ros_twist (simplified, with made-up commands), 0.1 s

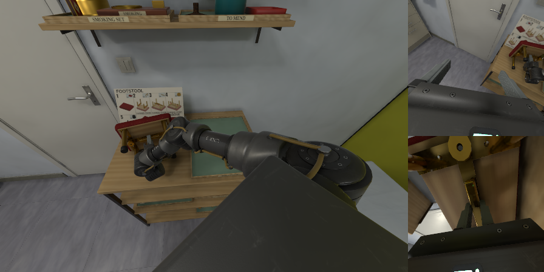R 700 -162 928, 94 -35 5, 4 -2 -100, 19. L 475 393 1265, 79 -17 -59, -27 -96 -9, 110. Base. Head -41 46. Camera 113 -53 1488, 52 -45 -72, -66 -76 0

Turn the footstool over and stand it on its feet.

right_twist: {linear: {x: 0.003, y: 0.001, z: -0.023}, angular: {x: 0.00, y: 0.00, z: 0.00}}
right_gripper: {position: 0.000}
left_twist: {linear: {x: 0.000, y: 0.000, z: 0.000}, angular: {x: 0.00, y: 0.00, z: 0.00}}
left_gripper: {position: 0.110}
cmd_vel: {linear: {x: 0.000, y: 0.000}, angular: {z: 0.00}}
head: {pan: 0.00, tilt: 0.00}
